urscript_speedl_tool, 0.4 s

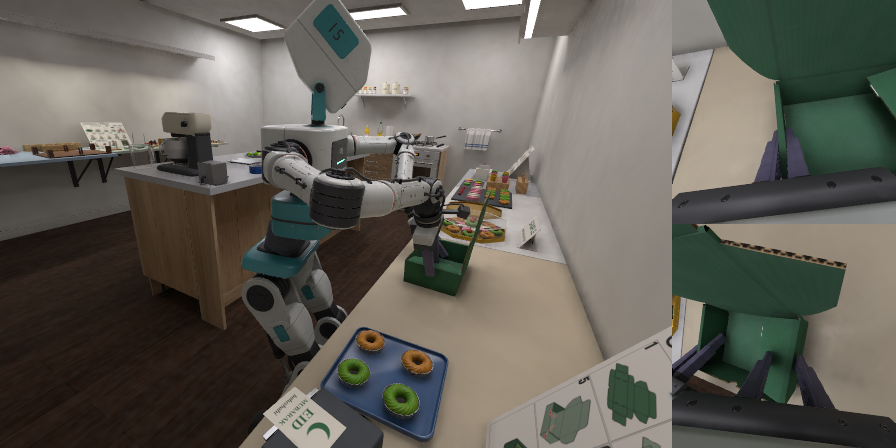R 293 401 781, 28 92 28, -44 39 -81, 43. L 397 446 968, 58 74 -34, -51 0 -86, 9. Base. Camera 1290, 1 34 94, 100 -4 0

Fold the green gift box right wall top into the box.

speedl(in_tool([-0.005, 0.011, 0.035, -0.62, 0.56, -0.15]), a=5) # right
rq_move(184) # right
speedl(in_tool([0.000, 0.000, 0.000, 0.00, 0.00, 0.00]), a=5) # left
rq_move(255) # left
set_base([0.000, 0.000, 0.000])
